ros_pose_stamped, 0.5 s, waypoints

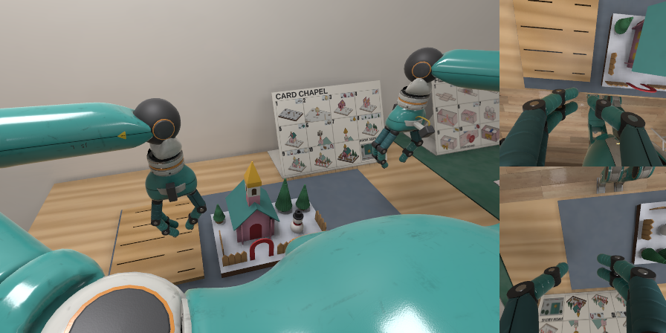R 426 -336 1022, 0 0 -100, 3 100 0, 42, tips 0 -30 145, 12 29 147, -12 29 147. L 352 210 1005, 0 0 -100, 2 -100 0, 13, tips 0 15 146, 12 -14 147, -12 -14 147. Base. Camera -69 156 1429, 80 -18 -58, -24 -97 -3
right_pose: {position: {x: 0.4263, y: -0.3358, z: 1.0219}, orientation: {x: 0.017, y: 1.000, z: -0.002, w: 0.002}}
right_gripper: {position: 0.0415}
right_thumb: {thumb_x: 0.0000, thumb_y: -0.0297, thumb_z: 0.1452}
right_index: {index_x: 0.0115, index_y: 0.0289, index_z: 0.1469}
right_middle: {middle_x: -0.0115, middle_y: 0.0289, middle_z: 0.1467}
left_pose: {position: {x: 0.3515, y: 0.2103, z: 1.0047}, orientation: {x: -1.000, y: -0.012, z: -0.001, w: 0.002}}
left_gripper: {position: 0.0127}
left_thumb: {thumb_x: 0.0000, thumb_y: 0.0154, thumb_z: 0.1455}
left_index: {index_x: 0.0115, index_y: -0.0144, index_z: 0.1465}
left_middle: {middle_x: -0.0115, middle_y: -0.0144, middle_z: 0.1466}
base: {forward: 0.0000, left: 0.0000, turn_left: 0.000}

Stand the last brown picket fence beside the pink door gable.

finished: true
